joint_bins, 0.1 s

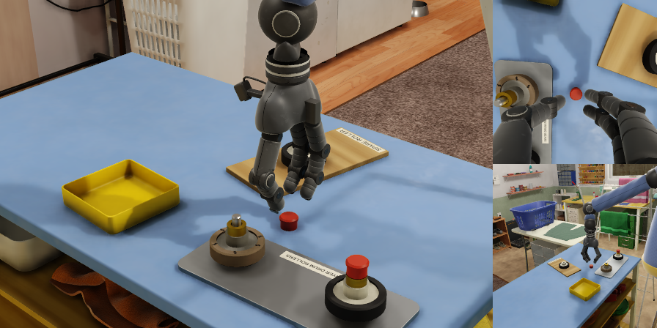R joints 66 43 -94 88 -68 -17 122, 747 -306 64, 1 0 -100, 99 17 1, 32, tips 0 -28 176, 15 26 178, -15 26 178. Torso joints 931. Base. Camera 21 -1044 654, 58 66 -47, 74 -67 -2

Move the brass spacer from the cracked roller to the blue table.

133 129 126 132 125 130 132 54 128 128 128 128 128 128 128 128 128 128 128 128 128
